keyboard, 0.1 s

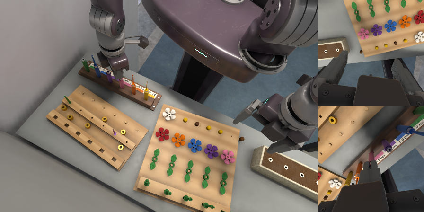R -87 530 355, 0 100 1, -48 -1 88, 3. L 286 417 127, 1 100 0, -71 1 70, 94. Base. Camera 663, 9 91 41, 99 -10 0

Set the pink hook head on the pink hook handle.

R> a1 z15
